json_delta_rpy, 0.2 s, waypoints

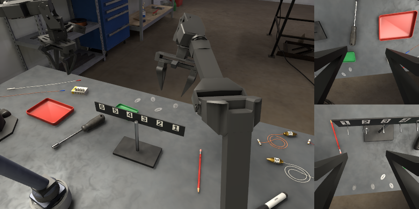R 384 -178 245, -32 3 -95, -14 99 8, 66. L 288 208 252, -3 -2 -100, 9 100 -2, 66. Camera -114 -396 602, 69 38 -61, 50 -87 3

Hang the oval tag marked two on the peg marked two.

{"done": true}
